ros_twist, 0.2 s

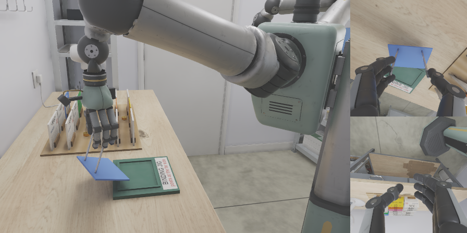R 345 -373 257, 17 30 -94, -86 51 0, 22, tips 0 -21 145, 23 19 146, 0 19 146, -23 19 146. L 462 375 166, 1 2 -100, 95 -32 0, 81, tips 0 52 145, 23 -37 147, 0 -46 147, -23 -37 147. Base. Camera -97 841 485, 52 -78 -34, -83 -56 3

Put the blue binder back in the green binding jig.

right_twist: {linear: {x: 0.000, y: 0.000, z: 0.000}, angular: {x: 0.00, y: 0.00, z: 0.00}}
right_gripper: {position: 0.023}
right_thumb: {thumb_x: 0.000, thumb_y: 0.000, thumb_z: 0.000}
right_index: {index_x: 0.000, index_y: 0.000, index_z: 0.000}
right_middle: {middle_x: 0.000, middle_y: 0.000, middle_z: 0.000}
right_ring: {ring_x: 0.000, ring_y: 0.000, ring_z: 0.000}
left_twist: {linear: {x: -0.096, y: -0.204, z: -0.002}, angular: {x: 0.02, y: 0.01, z: -0.97}}
left_gripper: {position: 0.065}
left_thumb: {thumb_x: 0.000, thumb_y: 0.000, thumb_z: 0.000}
left_index: {index_x: 0.000, index_y: 0.000, index_z: 0.000}
left_middle: {middle_x: 0.000, middle_y: 0.000, middle_z: 0.000}
left_ring: {ring_x: 0.000, ring_y: 0.000, ring_z: 0.000}
cmd_vel: {linear: {x: 0.000, y: 0.000}, angular: {z: 0.00}}
